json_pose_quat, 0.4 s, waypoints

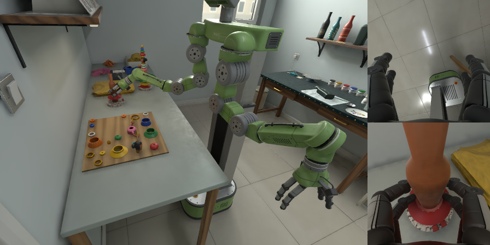R 614 -494 99, 77 -28 -58, -34 -94 0, 36, tips 18 -28 146, 18 24 145, -18 34 146, -18 -33 146. L 29 659 124, -2 19 -98, 93 -36 -9, 126, tips 18 74 147, 18 -74 147, -18 -74 147, -18 74 147. Base. Camera 556 833 664, -31 -77 -56, -94 35 4
{"right": {"position": [0.614, -0.494, 0.099], "rotation": [0.079, 0.875, -0.152, 0.453], "gripper": 0.036, "thumb": [0.018, -0.028, 0.146], "index": [0.018, 0.024, 0.145], "middle": [-0.018, 0.034, 0.146], "ring": [-0.018, -0.033, 0.146]}, "left": {"position": [0.029, 0.659, 0.124], "rotation": [0.084, -0.822, -0.562, -0.043], "gripper": 0.126, "thumb": [0.018, 0.074, 0.147], "index": [0.018, -0.074, 0.147], "middle": [-0.018, -0.074, 0.147], "ring": [-0.018, 0.074, 0.147]}, "base": [0.000, 0.000, 0.000]}

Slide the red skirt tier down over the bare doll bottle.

{"right": {"position": [0.615, -0.494, 0.063], "rotation": [0.079, 0.874, -0.152, 0.454], "gripper": 0.052, "thumb": [0.018, -0.039, 0.147], "index": [0.018, 0.037, 0.147], "middle": [-0.018, 0.037, 0.146], "ring": [-0.018, -0.037, 0.146]}}
